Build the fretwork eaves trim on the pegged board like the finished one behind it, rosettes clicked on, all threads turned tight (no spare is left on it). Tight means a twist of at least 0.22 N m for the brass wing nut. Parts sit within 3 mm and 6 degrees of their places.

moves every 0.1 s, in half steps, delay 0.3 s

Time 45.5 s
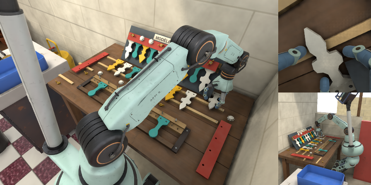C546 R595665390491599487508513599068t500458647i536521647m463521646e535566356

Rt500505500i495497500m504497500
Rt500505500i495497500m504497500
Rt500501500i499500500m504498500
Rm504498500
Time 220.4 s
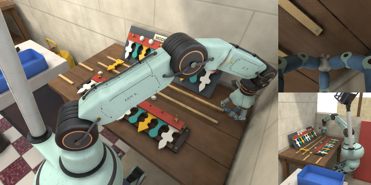C546 R603654365500600501589500455018t500483632i515508633m485508633e522559345

R397498500499498502500i493496495m507496495
R394498500t500505497
R392498499500496500500
R394500500
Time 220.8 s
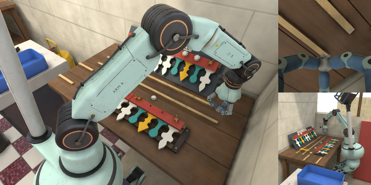C546 R584649365500600500590500457018t500483632i515508633m485508633e511546345

R394500500500496503500
R397498500
R394498500499498502500
R397498500499498502500
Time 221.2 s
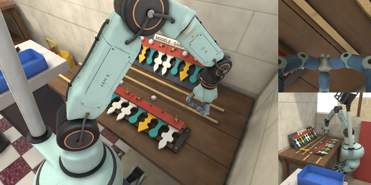C546 R561649365501600500591499459018t500483632i515508632m485508633e495533345

R402500499499496502500
R411502500
R438506500
R468512500500500503500t500504497i494497496m506497496
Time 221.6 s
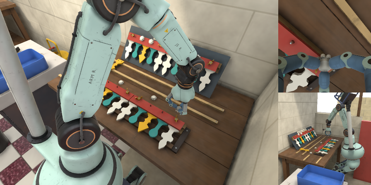C546 R538649365501600500592499461018t500483632i515508632m485508633e481525342

R490510500t500503498i495498497m505497497
hold
hold
hold
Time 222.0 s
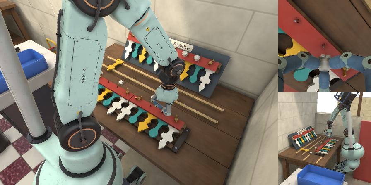C546 R524651365500600500593500462018t500483632i515508632m485508633e473522341

R499510512
R499518522
R499518519
R498516513
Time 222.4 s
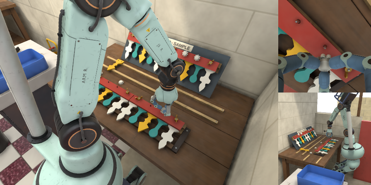C546 R523651365500600500593500462018t500483632i515508632m485508633e474522341

R498516506
R500518503
R502518501
R500516500
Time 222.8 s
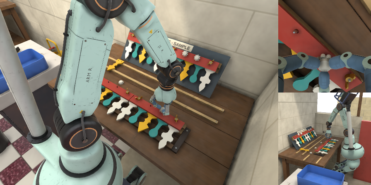C546 R523655369500600500593500462018t500483632i515508632m485508633e477524344

R500510500
hold
Rt500504498i494496497m506496496
Ri494496496m507496495
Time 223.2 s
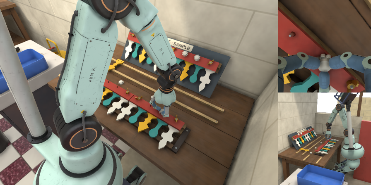C546 R523659369500600500593500462018t500483632i515508632m485508633e479526345

R500504500t500505497i493496496m508496495
R500512500
R500522500
R500530500t500505498
R500536500
